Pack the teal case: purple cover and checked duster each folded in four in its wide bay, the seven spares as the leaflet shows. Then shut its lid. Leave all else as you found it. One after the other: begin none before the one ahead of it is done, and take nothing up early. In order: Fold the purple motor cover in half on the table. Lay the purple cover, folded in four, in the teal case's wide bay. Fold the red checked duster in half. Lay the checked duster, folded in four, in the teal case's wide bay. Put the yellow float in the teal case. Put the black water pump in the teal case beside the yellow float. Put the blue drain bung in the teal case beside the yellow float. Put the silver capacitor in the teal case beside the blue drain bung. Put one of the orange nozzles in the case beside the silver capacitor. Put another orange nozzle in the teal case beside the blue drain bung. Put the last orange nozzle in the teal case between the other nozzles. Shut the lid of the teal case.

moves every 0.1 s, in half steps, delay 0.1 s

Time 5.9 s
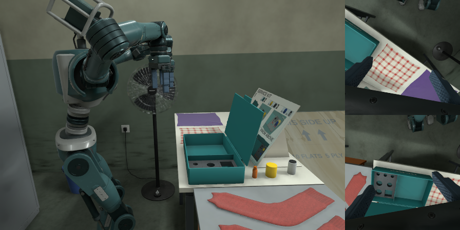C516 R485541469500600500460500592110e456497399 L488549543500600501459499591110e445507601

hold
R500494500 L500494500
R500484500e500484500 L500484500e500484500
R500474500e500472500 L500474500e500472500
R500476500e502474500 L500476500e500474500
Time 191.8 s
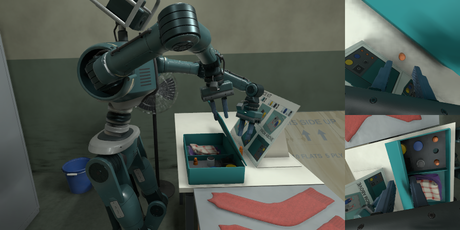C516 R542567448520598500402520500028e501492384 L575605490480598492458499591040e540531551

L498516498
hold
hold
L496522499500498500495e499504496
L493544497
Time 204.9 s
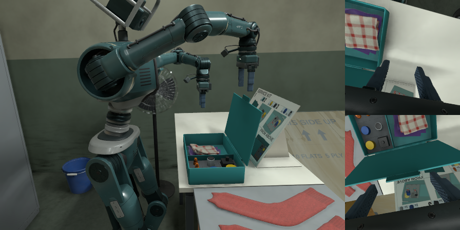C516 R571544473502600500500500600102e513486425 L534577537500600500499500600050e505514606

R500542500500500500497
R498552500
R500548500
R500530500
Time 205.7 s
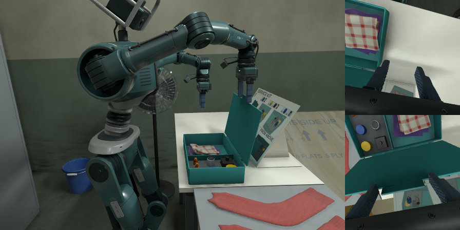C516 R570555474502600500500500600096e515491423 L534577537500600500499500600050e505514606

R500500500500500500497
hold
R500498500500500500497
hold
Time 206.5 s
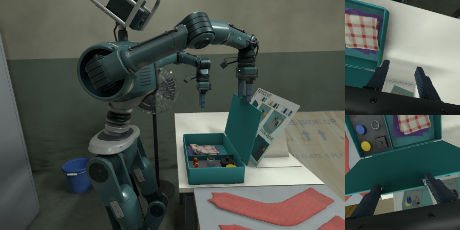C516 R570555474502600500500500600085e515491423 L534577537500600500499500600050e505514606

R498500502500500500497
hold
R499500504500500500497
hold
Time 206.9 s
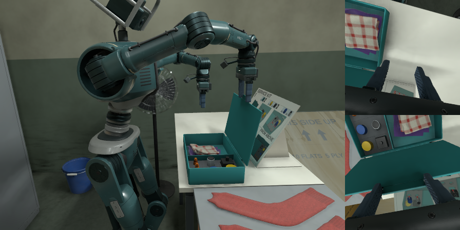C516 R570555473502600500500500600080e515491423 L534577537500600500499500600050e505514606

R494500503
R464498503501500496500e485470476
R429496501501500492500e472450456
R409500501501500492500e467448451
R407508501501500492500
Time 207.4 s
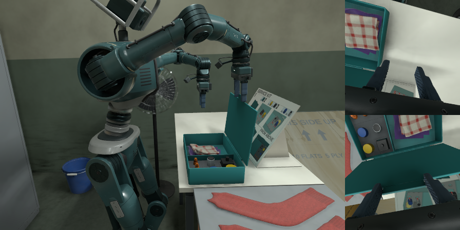C516 R564554473506600500500500600080e512485418 L534577537500600500499500600050e505515606

R411516500501500492500
R412522498501500494500
R414530497501500494500e477472484
R418536497501500494500e479472494
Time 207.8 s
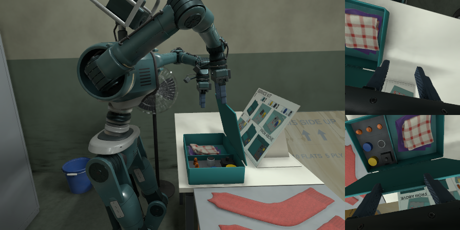C516 R545556474513599499500501600080e506477411 L534577537500600500499500600050e505515606

R422544496501500496500e486480503
R424550496502500498500
R428556495
R434560494
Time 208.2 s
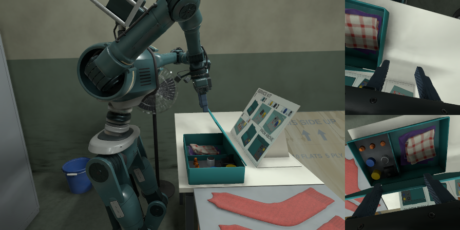C516 R528565474518598500499500600080e503472412 L534577538500600500499500600050e505514606

R440566493
R444570494500502502500
R450576495e521522549
R458578493e524530553
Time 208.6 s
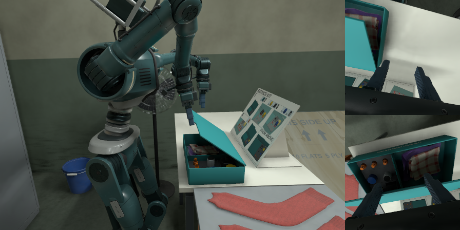C516 R515579474518598500499500600080e505474419 L534577538500600500499500600050e505514606

R468572494500502502500e526536544
R477562496e526542532
R485556497e529554515
R489552498e532566498
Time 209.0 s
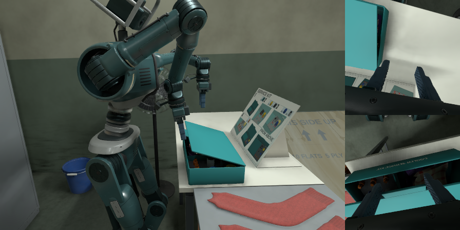C516 R507594474518598500499500600080e511481429 L534577538500600500499500600050e505514606

R493550497e532574486
R496550499e529572482
R500544500e521560490
R502536500e514550489
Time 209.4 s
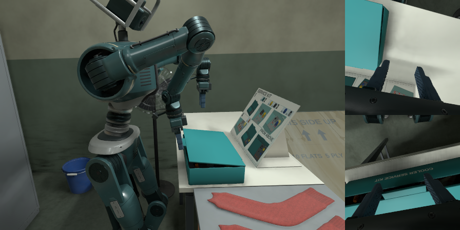C516 R505605474517598500499500600080e517496428 L534577537500600500499500600050e505515606

R504522499e508530490
Re504516491
hold
R504506499
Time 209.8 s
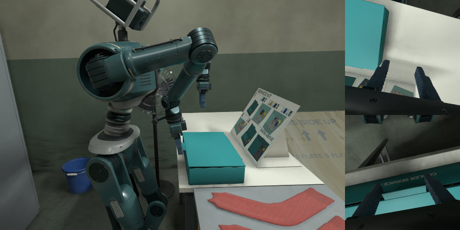C516 R505609474518598500499500600080e519502426 L534577537500600500499500600050e505514606

R504506499500502500492
R504510499
R504512499
R504514499
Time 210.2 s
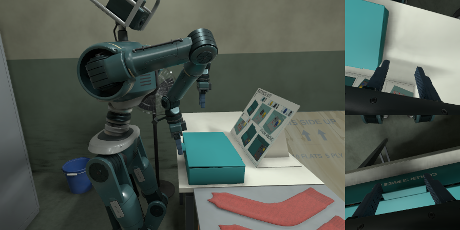C516 R505610473518598500499500600080e519503426 L534577537500600500499500600050e505514606

R504516499
R504518501
R504518501
hold
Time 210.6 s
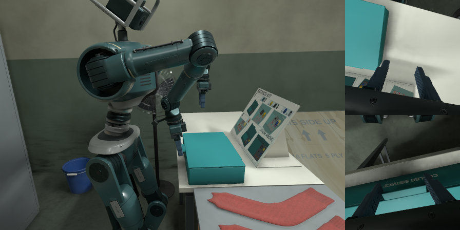C516 R505611473518598500499500600080e519504426 L534577537500600500499500600050e505514606

R504518501
hold
hold
R502500500500500500500
hold
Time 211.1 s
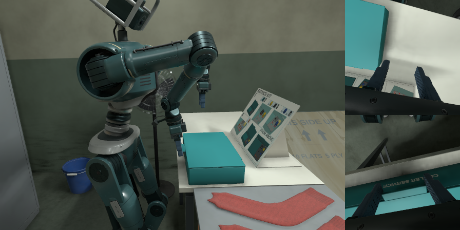C516 R505611473519598499500501600079e519504427 L534577537500600500499500600050e505514606

hold
hold
R502500500500500500514
hold
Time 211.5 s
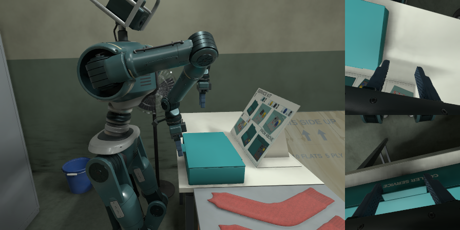C516 R505611473518598499500501600079e519504427 L534577537500600500499500600050e505514606

hold
hold
hold
R500490502500500502500
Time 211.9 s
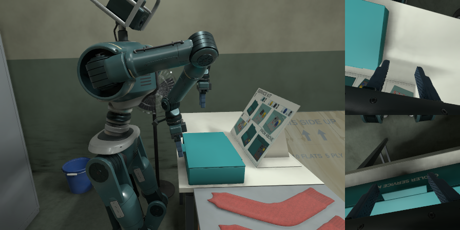C516 R505611473518598499500501600093e519504426 L534577537500600500499500600050e505514606

R502474502
R502460498
R501450494
R500440488e481444475
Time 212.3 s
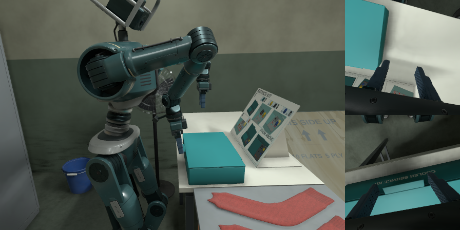C516 R505606473517598500500500600093e518500424 L534577537500600500499500600050e505514606

R501432482e474436468
R500430480e470438461
R500430480e467442455
R500430478e463446452
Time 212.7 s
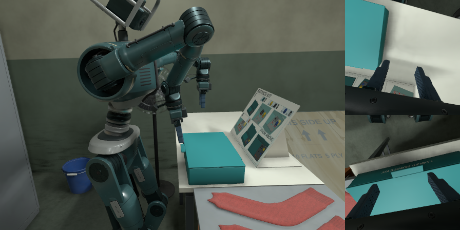C516 R505592470517598500500500600093e513487418 L534577537500600500499500600050e505514606

R500432478e459450453
R501454486
R501482494
hold
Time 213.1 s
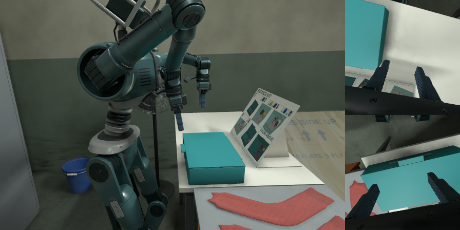C516 R505578466517599500500500600093e505477408 L534577537500600500499500600050e505514606

hold
hold
hold
hold
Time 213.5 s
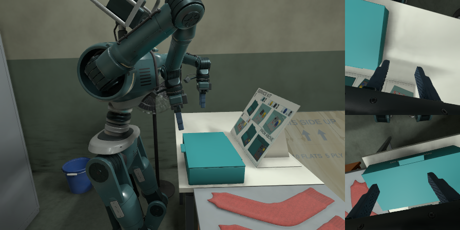C516 R505578466517599500500500600093e505477408 L534577537500600500499500600050e505514606

hold
hold
hold
hold
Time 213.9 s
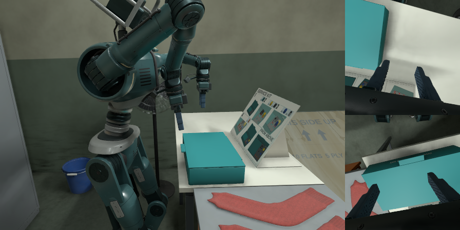C516 R505578466517599500500500600093e505477408 L534577537500600500499500600050e505514606

hold
hold
hold
hold
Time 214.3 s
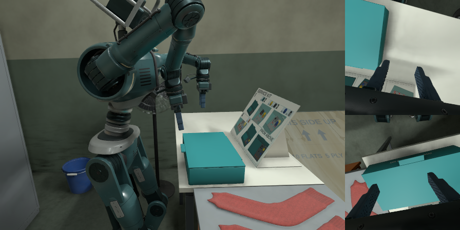C516 R505578466517599500500500600093e505477408 L534577537500600500499500600050e505514606

done
